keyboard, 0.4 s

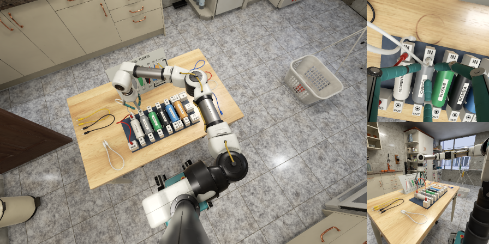R -296 966 468, 0 100 0, 99 0 14, 30, tips 0 -21 200, 19 10 200, -19 11 200. Base. Camera 1122, 0 93 36, 100 0 0

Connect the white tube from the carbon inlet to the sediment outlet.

> d12 r23 w16 e20 x3
